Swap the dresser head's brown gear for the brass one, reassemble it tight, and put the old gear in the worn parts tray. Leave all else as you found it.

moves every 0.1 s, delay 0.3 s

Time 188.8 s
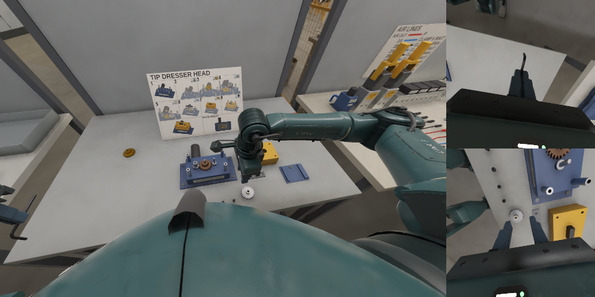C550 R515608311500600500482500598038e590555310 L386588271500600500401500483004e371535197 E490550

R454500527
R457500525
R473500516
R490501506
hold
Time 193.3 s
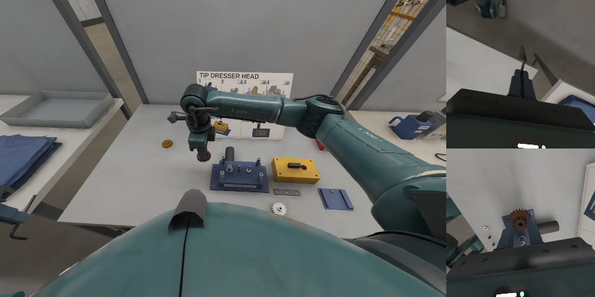C550 R484605329500600500508500600026e558554318 L387588271500600500401500483004e371535197 E490550

hold
hold
hold
hold
R523499504500504500500
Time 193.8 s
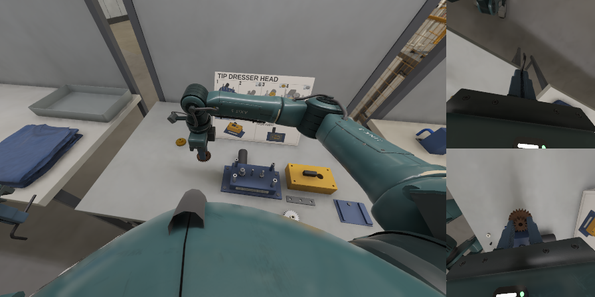C550 R484605329500600500508500600026e558554318 L386588271500600500401500483004e370535197 E490550

R547499508500508500500
R559499510500510500500
R557499509500510500500
R555499508500510500500
R556500509499510499500
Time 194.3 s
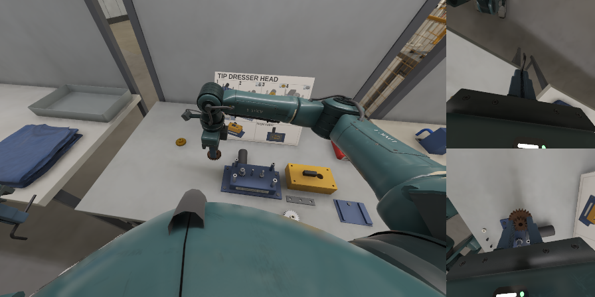C550 R496605331500600500515500599026e567554318 L387588271500600500401500483004e371535197 E490550

R557499509499510499500
R557499509500509500500
R556499509500509500500
R557499509500510500500
R556499510500510500500
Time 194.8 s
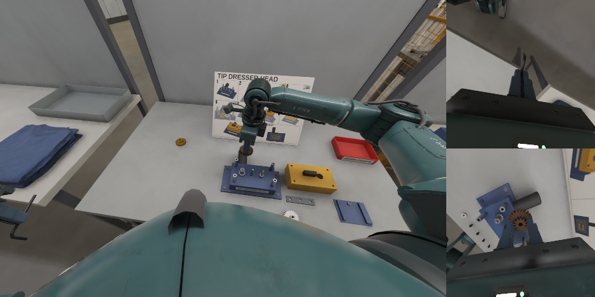C550 R523604335500600500531500595026e593553309 L386588271500600500401500483004e371535197 E490550

R556500509500510499500
R556499509500510499500
R556499509500510500500
R556499509500509500500
R557499509500510499500
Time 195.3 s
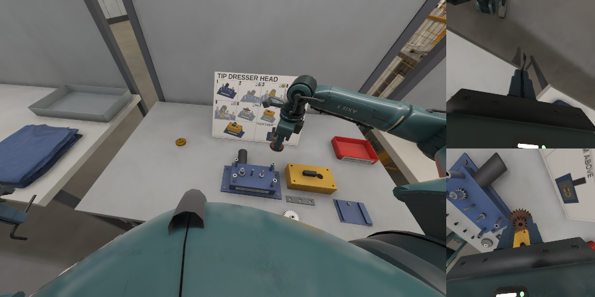C550 R556604341500600500549500587026e613549295 L386588271500600500401500483004e371535197 E490550

R557499509500510499500
R557499510500510500500
R556499510500509500500
R556499509501509500500
R556499509501510499500
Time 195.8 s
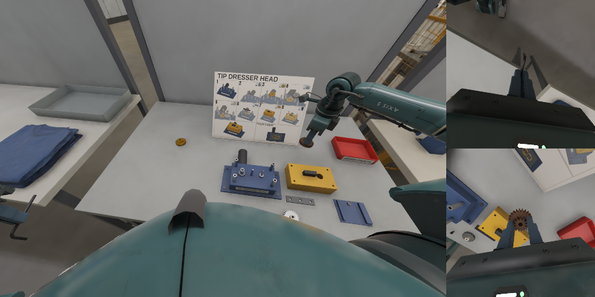C550 R583604345500600500563500578026e623544282 L386588271500600500401500483004e371535197 E490550

R556499509500510499500
R556499509500510500500
R556499509500510500500
R556499509500510499500
R554501509500509499500e493500514
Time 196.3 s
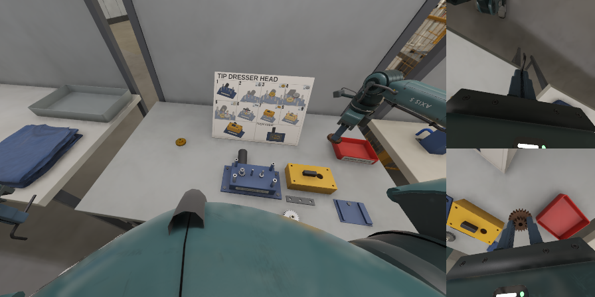C550 R615604350500600500576500564026e626542276 L387588271500600500401500483004e371535197 E490550

R544510508501507500500
R531520506501505500500
R516533504500503499500
R505538502
R500527501
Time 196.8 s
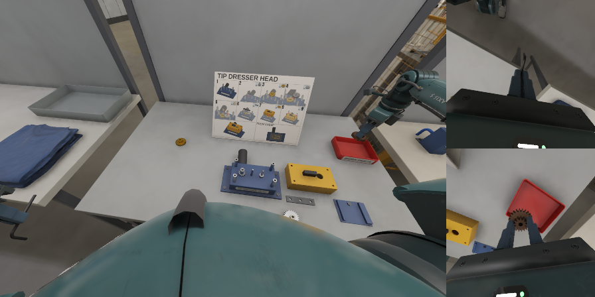C550 R640605354499600500585500552026e624543281 L386588271500600500401500483004e371535197 E490550

hold
R499500500
hold
R499501500
R499512499
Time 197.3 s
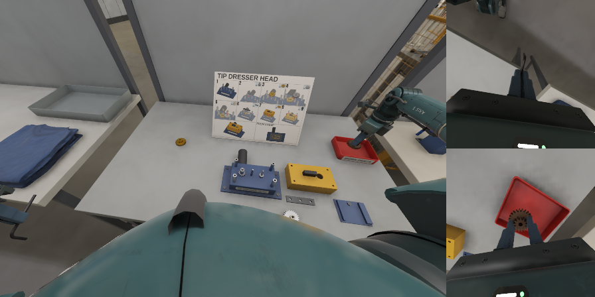C550 R645619355500600500586500550026e620548286 L386588271500600500401500483004e371535197 E490550

R499523498
R499527498
R500524500
R499518500
R500510500
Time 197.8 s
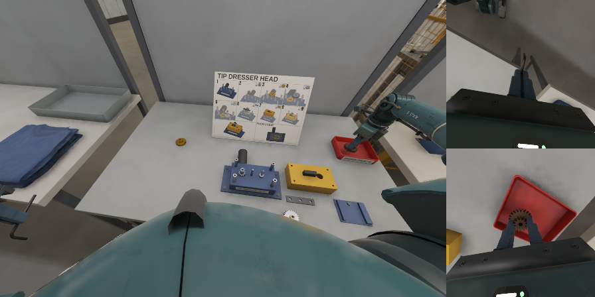C550 R644625355500600500586500550026e619550286 L387588271500600500401500483004e371535197 E490550

R500504500
hold
hold
R501501500
R501501500500500500512
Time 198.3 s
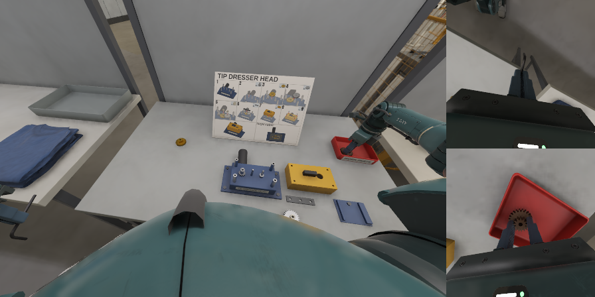C550 R644631355500600500587500550026e617554288 L387588271500600500401500483004e371535197 E490550

R501500500
R500500500
hold
R500497500
R500485500
R500472500
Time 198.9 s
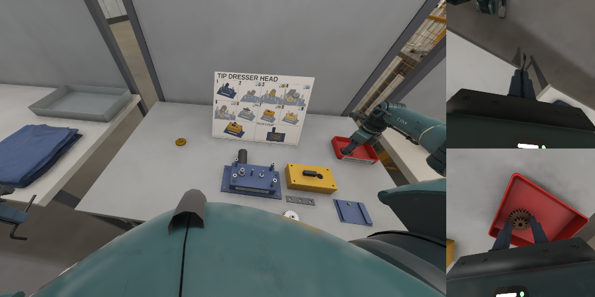C550 R644631355500600500587500550038e617553288 L386588271500600500401500483004e371535197 E490550

R500466499
R500465499
R501465500
R497467500
R477478501502500501500
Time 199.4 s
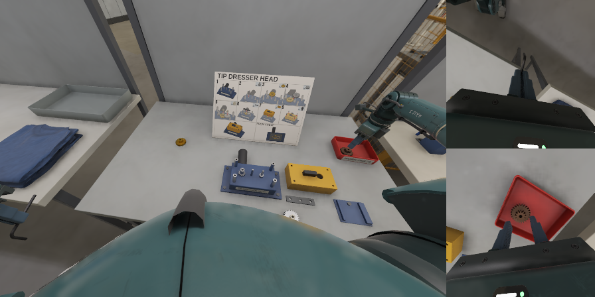C550 R644622355500600500587500550038e620549285 L387588271500600500401500483004e371535197 E490550

R455491502504500502500
R444498502504500503500
R442499502504500503500
R443499502504500503500
R443498502505500504500
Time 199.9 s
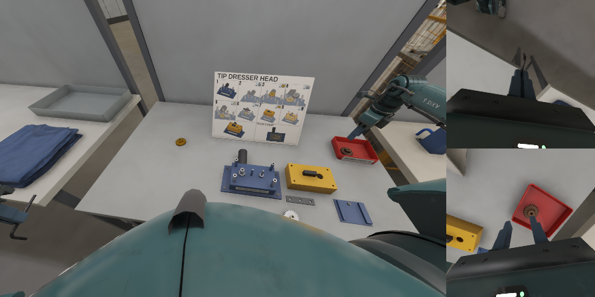C550 R632608355499600504587499550038e625544280 L387588271500600500401500483004e371535197 E490550

R443498502505500504500
R443498502504500503500
R443498502504500503500e495500510
R443498502504500503500e494501511
R443498502505500503500
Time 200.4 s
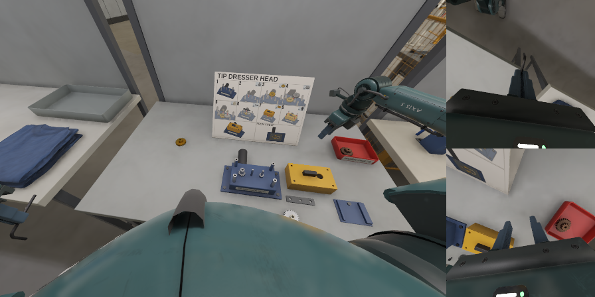C550 R602607356494599512587499550038e626544277 L387588271500600500401500483004e371535197 E490550

R443499502505500503500
R443498502505500503500
R443497502504499503500
R443497502504499503500
R444498503505500503500
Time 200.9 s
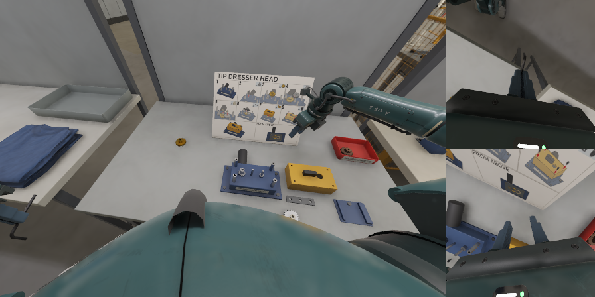C550 R572606357489597521587499550038e622546284 L387588271500600500401500483004e371535197 E490550

R444498503505500503500
R443498502504500503500
R443497502504500503500
R444498502505500503500
R444498502505500503500e467507522
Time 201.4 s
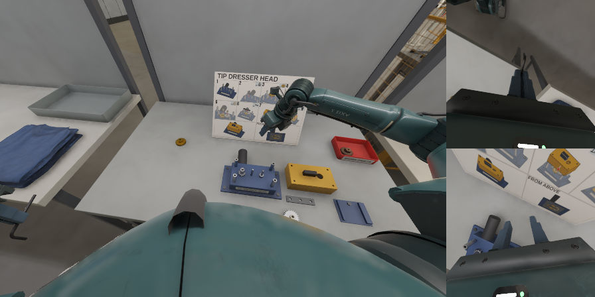C550 R542605358484595528587499550038e611551295 L386588271500600500401500483004e371535197 E490550

R444498502505500503500e464504522
R444497502505500503500e461506520
R444497501504500503500
R444497502504500503500
R443497502505500503500
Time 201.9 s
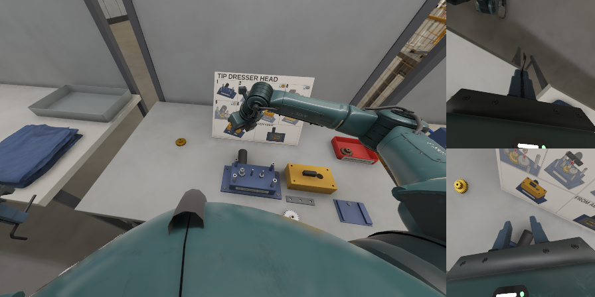C550 R512604360479591536587500550038e594556308 L386588271500600500401500483004e371535197 E490550

R443498502505500503500
R444497502505500503500
R444497502505500503500
R445499502505500503500
R450505504504500503500
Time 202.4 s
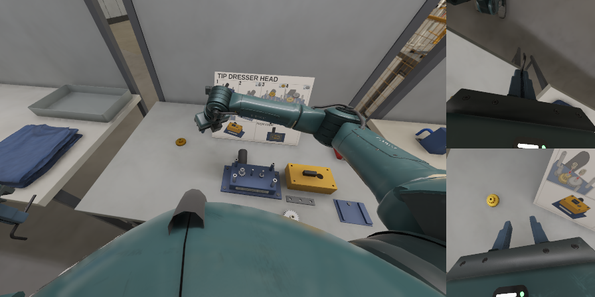C550 R485603360476587543587500550038e570559316 L387588271500600500401500483004e371535197 E490550

R458512506504500502500
R471523510
R481532513
R488538515
R492538514
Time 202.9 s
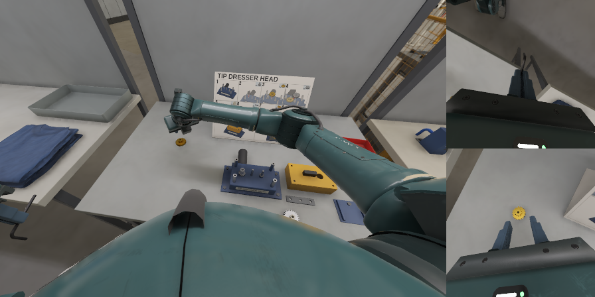C550 R456605363472582550587500550038e546560316 L387588271500600500401500483004e371535197 E490550

R496526510
hold
hold
hold
R501501500
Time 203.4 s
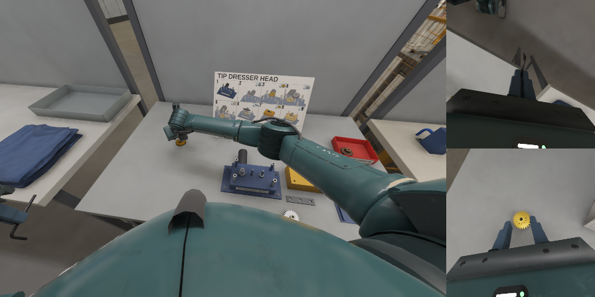C550 R451621369472582550587499550038e534565311 L387588271500600500401500483004e371535197 E490550

hold
R501501500
hold
hold
hold
R497512503500499500500
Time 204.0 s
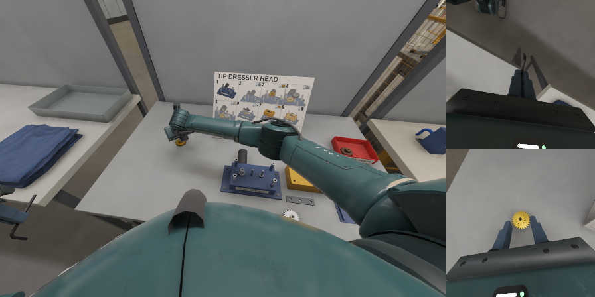C550 R451621369472582550587500550038e535566311 L387588271500600500401500483004e371535197 E490550

R494524506
R494526506
R496519505
R498510503
hold
hold
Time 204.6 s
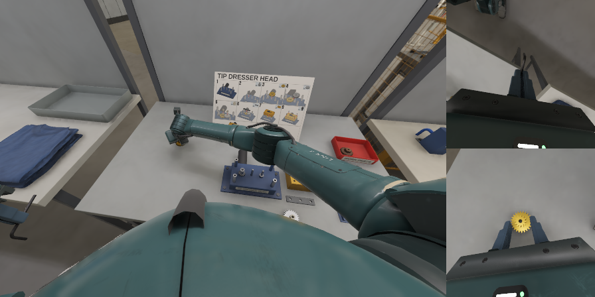C550 R450629371471582550586500551038e530568308 L387588271500600500401500483004e371535197 E490550

R500500500500500500462
hold
hold
hold
hold
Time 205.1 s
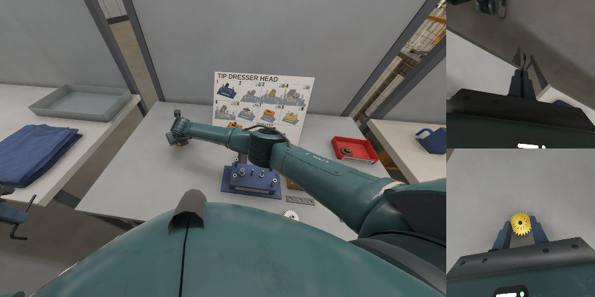C550 R449631371471582550586500551038e528568307 L387588271500600500401500483004e371535197 E490550

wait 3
R500499500
hold
hold
R499484500
R500469499
R504457492
R510455484
R514456479
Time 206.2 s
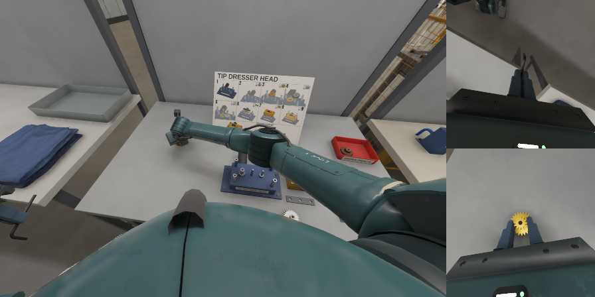C550 R449629371471582550586500550026e528568308 L387588271500600500401500483004e371535197 E490550

R518462477500497500500
R522473473500484500500
R526483469500469500500
R531492465500460500500
R535498461500458500500
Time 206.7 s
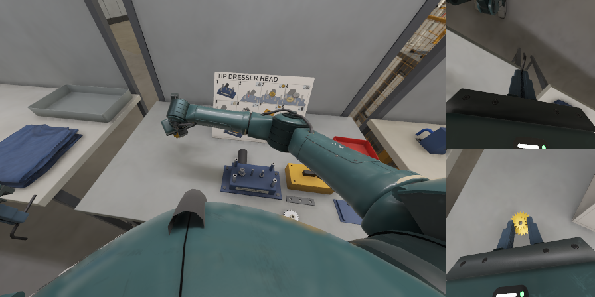C550 R454608363470582550585500552026e543562315 L387588271500600500401500483004e371535197 E490550

R536500459500457500500
R537501459500457499500
R538500460500457500500
R537500462500460500500
R524500475499474500500
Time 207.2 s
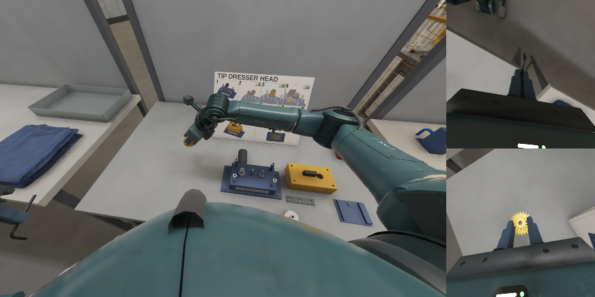C550 R469603347448582525543499590026e573560315 L386588271500600500401500483004e371535197 E490550

R509500490499489500500
R500500499
hold
B500500499
B497498490
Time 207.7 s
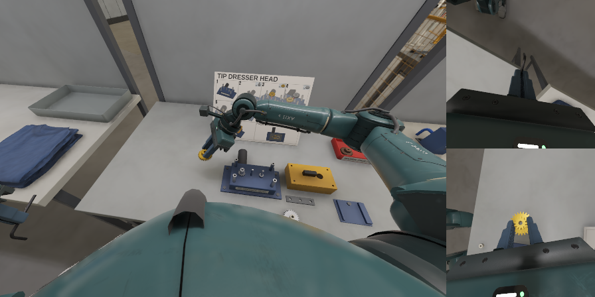C550 R485603330444582490483500598026e587558311 L386588271500600500401500483004e371535197 E490550

B493495474
B488492456
B484489443
B482488435
B482488434
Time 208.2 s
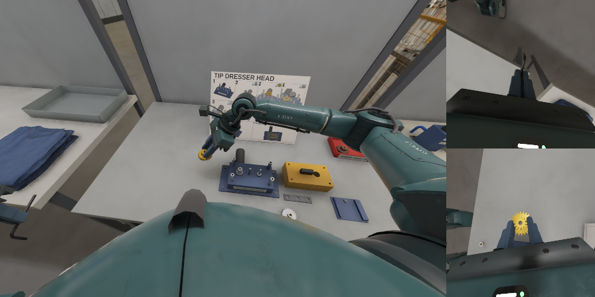C550 R485603330444582490483500598026e589558309 L387588271500600500401500483004e371535198 E490550

B483489439
B486491450
B491494466
B496497484
hold
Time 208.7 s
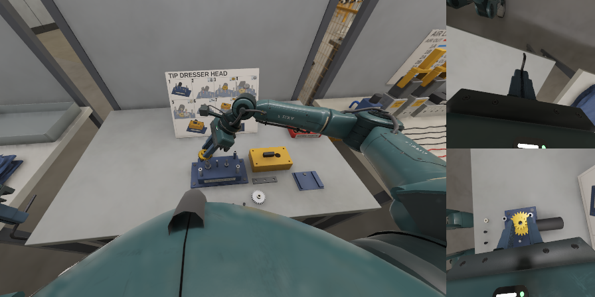C550 R484603330444582490483500598026e589559308 L386588271500600500401500483004e371535199 E490550

hold
hold
hold
hold
R498504499
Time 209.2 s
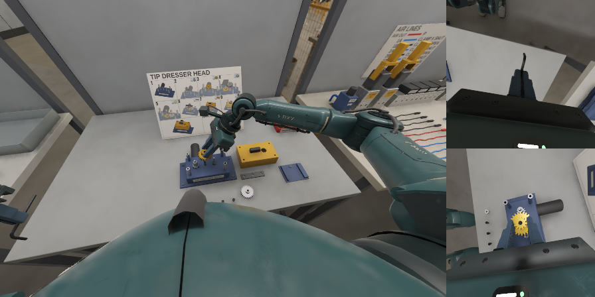C550 R484603330444582490483500598026e587559311 L387588271500600500401500483004e371535197 E490550

R497508499
R497507499
hold
hold
hold
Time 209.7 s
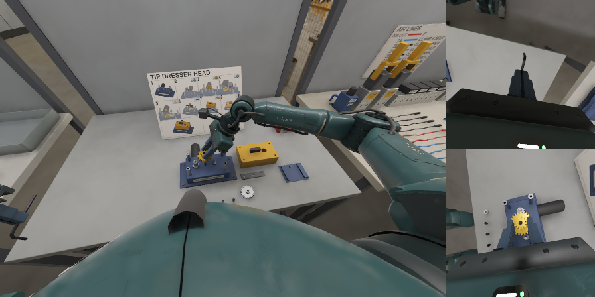C550 R484606330444582490483500598026e586559311 L387588271500600500401500483004e371535197 E490550

R501505500501499501500
R501510500
R501512500
R500509500
R500506500
hold
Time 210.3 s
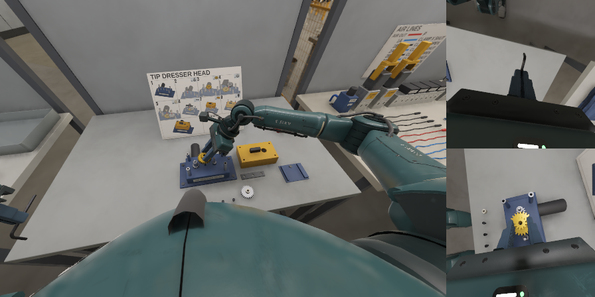C550 R484609330443582490482499598026e586561310 L387588271500600500401500483004e371535197 E490550

hold
hold
R501506500
R501513500
R501517500
R501515500
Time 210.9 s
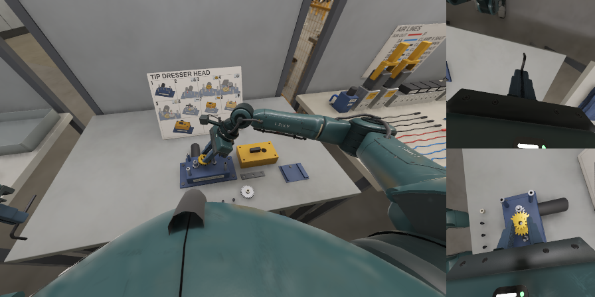C550 R483611330443581490482499598026e586562310 L387588271500600500401500483004e371535197 E490550

R501512500
R501509500
R501505500
hold
hold
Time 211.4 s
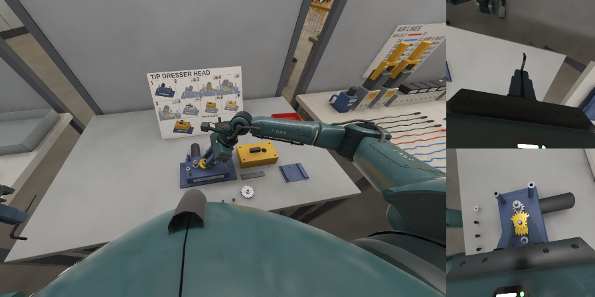C550 R483618330443581490482499598026e585565309 L387588271500600500401500483004e371535197 E490550

hold
R501500500500500499512
hold
R499499500500500500500
R499500500
R500498500
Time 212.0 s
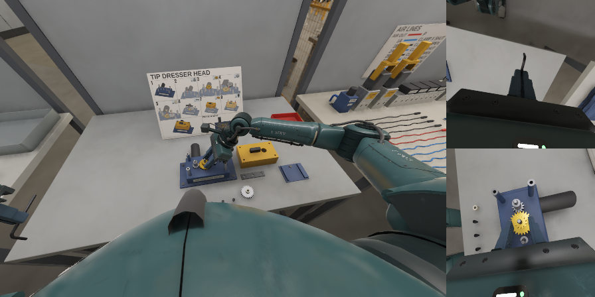C550 R484619330443582490482499598036e585566309 L387588271500600500401500483004e371535197 E490550

R500489500
R500478500
R500473500
R503475498500500499523
R518484490501500492500
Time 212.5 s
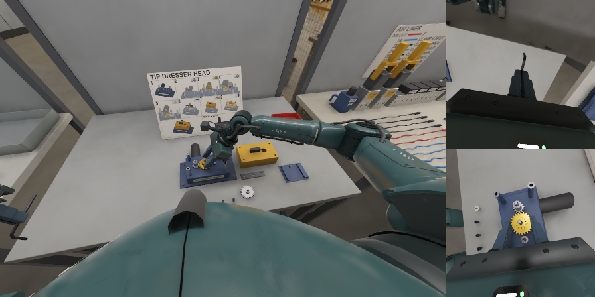C550 R483617330443582490482499598038e585565309 L387588271500600500401500483004e371535197 E490550

R534493480502500485500
R545499474503500481500
R548502473504500480500
R549503472504500479500
R549503472503500479500
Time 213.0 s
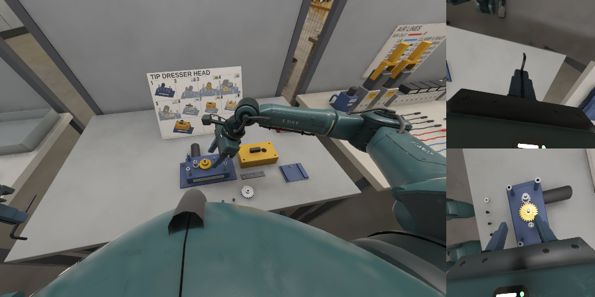C550 R491607326452587492482500598057e589558310 L387588271500600500401500483004e371535197 E490550

R547505473503500479500
R543509476503500480500e505492498
R530518483502500486500e504499498
R517528491501500493500e501507497
R507536496
